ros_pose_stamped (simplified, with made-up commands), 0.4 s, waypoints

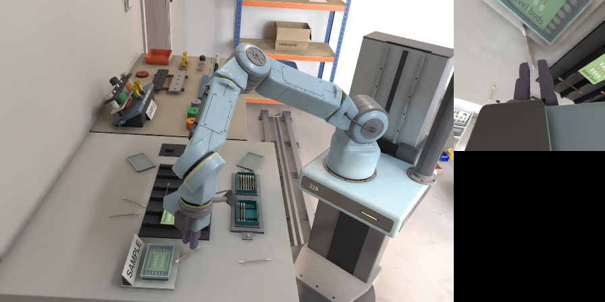R 670 -82 37, 9 0 -100, -1 -100 0, 12. Camera 1060 328 639, -64 -54 -54, -67 74 5
pose: {position: {x: 0.6698, y: -0.0822, z: 0.0370}, orientation: {x: 0.999, y: -0.003, z: 0.046, w: 0.000}}
gripper: {position: 0.0120}

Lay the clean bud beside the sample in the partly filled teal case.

pose: {position: {x: 0.6691, y: -0.0819, z: 0.0159}, orientation: {x: 0.999, y: -0.002, z: 0.046, w: 0.001}}
